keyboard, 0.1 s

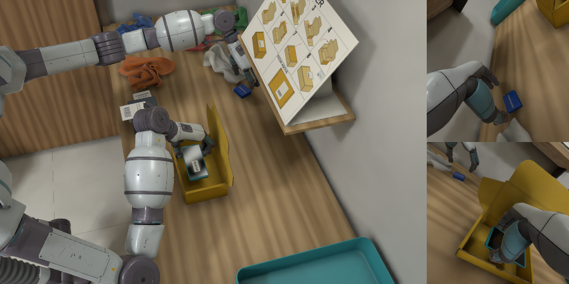R -77 1144 883, 1 100 2, 96 -2 26, 60, tips 21 17 153, 30 97 155, 5 98 155. L 124 1160 1267, 15 98 11, -62 1 78, 80, tips 21 -8 153, 30 -108 154, 6 -108 154. Base. Camera 1239, 0 78 63, 100 0 0

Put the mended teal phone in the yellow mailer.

R> d1 f13 x15 L> x1
